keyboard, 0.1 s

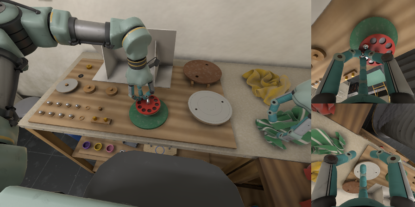R 332 310 179, 0 100 0, -99 0 14, 40, tips 0 -28 146, 24 14 147, -24 14 147. L -57 407 377, 0 100 0, 97 0 -24, 10, tips 0 13 146, 12 -7 146, -11 -6 146. Base. Head 8 50. Camera 1357, 0 77 64, 100 0 0

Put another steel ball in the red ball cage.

L> r1 x10 thumb 0 5 2 index 4 -3 3 middle -5 -3 3
